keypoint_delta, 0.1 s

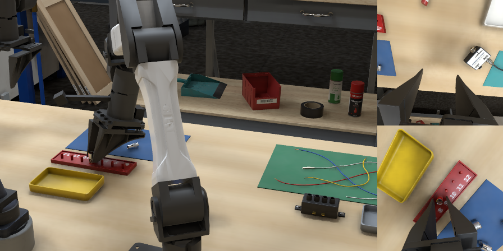R -202 589 1197, -22 97 -12, -49 0 87, 28. L -440 487 1374, -1 100 -2, -92 0 39, 75. Camera 615, 0 40 92, 100 0 0

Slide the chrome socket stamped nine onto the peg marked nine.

R499497500502501506506501498 L500500500
